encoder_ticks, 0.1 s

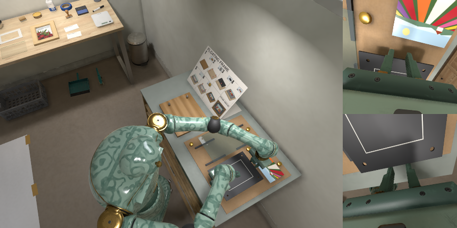R joints 101 -5 -85 76 129 -118 75, 470 93 66, -3 -2 -100, 72 -69 -1, 28. L joints 88 28 -55 61 114 -136 -59, 647 282 69, 2 2 -100, 73 -69 0, 28. Torso joints 239. Base. Camera 369 -243 1201, -20 51 -84, 94 33 -2
3198,1987,1079,2913,3517,707,2897,28,3052,2371,1419,2739,3341,506,1382,28,239,0,0,2048

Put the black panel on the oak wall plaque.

3194,1997,1088,2926,3494,719,2892,28,3053,2369,1417,2743,3365,504,1396,28,240,0,0,2048
